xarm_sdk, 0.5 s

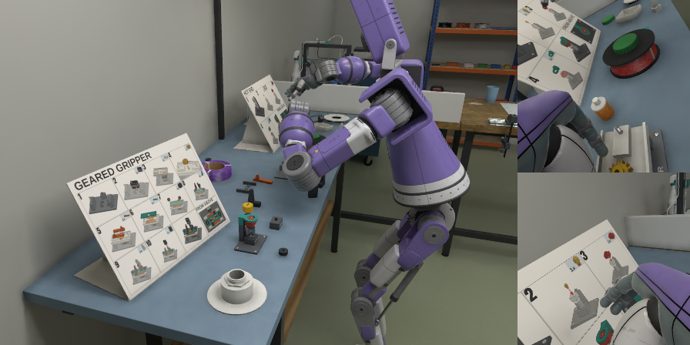R 497 -370 226, 66 24 -71, 34 -94 0, 83, tips 15 -2 124, 24 95 125, 7 96 125, -10 40 66. L 382 -46 85, -3 -1 -100, -44 90 0, 17, tips 15 -24 125, 15 -69 126, 6 -44 74, -10 -40 66. Base. Camera 31 1462 657, 29 -87 -39, -95 -32 0
right.set_servo_cartesian([497.3, -370.4, 226.1, 180.0, -44.7, 20.1])
right.set_gripper_position(731)
right.move_thumb(14.8, -2.1, 124.3)
right.move_index(23.8, 95.3, 125.2)
right.move_middle(6.7, 95.5, 125.4)
right.move_ring(-9.9, 39.9, 65.8)
left.set_servo_cartesian([381.9, -46.2, 84.9, 179.9, -1.8, -153.8])
left.set_gripper_position(148)
left.move_thumb(14.7, -24.5, 124.8)
left.move_index(14.7, -68.7, 125.7)
left.move_middle(6.2, -43.6, 74.2)
left.move_ring(-10.1, -40.1, 66.3)
base.move(0.0, 0.0, 0.0)

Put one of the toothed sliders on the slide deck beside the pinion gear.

right.set_servo_cartesian([497.3, -370.5, 226.0, 180.0, -44.7, 20.1])
right.set_gripper_position(729)
right.move_thumb(14.9, -2.2, 124.3)
right.move_index(23.8, 95.5, 125.2)
right.move_middle(6.6, 95.7, 125.4)
right.move_ring(-9.9, 39.9, 65.2)
left.set_servo_cartesian([429.2, 0.8, 109.5, 180.0, -1.9, -143.2])
left.set_gripper_position(134)
left.move_thumb(14.8, -25.8, 124.7)
left.move_index(14.8, -67.7, 125.7)
left.move_middle(6.3, -43.8, 74.2)
left.move_ring(-10.2, -40.2, 66.0)
base.move(-0.2, -0.2, 0.0)
